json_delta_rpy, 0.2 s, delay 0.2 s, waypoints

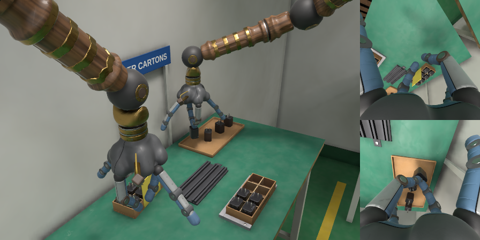R 726 -44 112, 1 0 -100, 94 -34 1, 0, tips 0 -8 178, 131 0 168, 0 8 177, -131 0 169. L 370 399 199, 0 -2 -100, -30 95 -2, 16, tips 0 18 179, 146 0 158, 0 -17 179, -146 0 157. Camera -131 642 682, 73 -52 -45, -60 -80 -4

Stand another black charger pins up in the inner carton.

{"right": {"position": {"x": -116.0, "y": 12.0, "z": 30.0}, "rotation": {"roll": 0.0, "pitch": 0.5, "yaw": -12.0}, "thumb": {"thumb_x": 0.0, "thumb_y": 11.8, "thumb_z": -7.8}, "index": {"index_x": -14.6, "index_y": 0.0, "index_z": 8.9}, "middle": {"middle_x": 0.9, "middle_y": -16.9, "middle_z": -10.9}, "ring": {"ring_x": 13.8, "ring_y": 0.0, "ring_z": 7.8}}, "left": {"position": {"x": -0.5, "y": 0.3, "z": -0.1}, "rotation": {"roll": 0.4, "pitch": 0.0, "yaw": 0.8}, "thumb": {"thumb_x": 0.0, "thumb_y": 0.5, "thumb_z": -0.3}, "index": {"index_x": -0.6, "index_y": 0.0, "index_z": 0.1}, "middle": {"middle_x": 0.0, "middle_y": -0.5, "middle_z": -0.8}, "ring": {"ring_x": 0.6, "ring_y": 0.0, "ring_z": 0.7}}}
